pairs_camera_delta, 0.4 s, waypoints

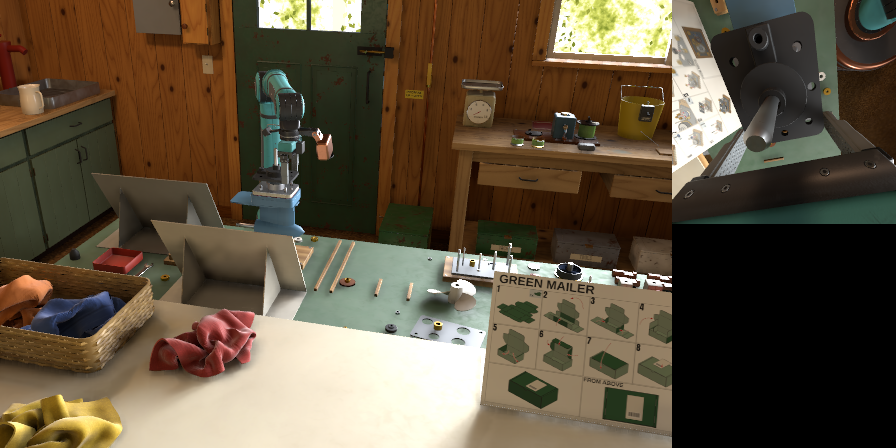R -150 -161 1937, -2 91 41, 21 -40 89, 102. Base. Camera 967, 2 -91 -41

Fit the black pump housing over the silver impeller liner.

position x=+0 y=+19 z=+9 rotation rx=+0.0 ry=+0.0 rz=+0.1 grip=-9 | base forward=+0 left=+0 turn_left=+0.0
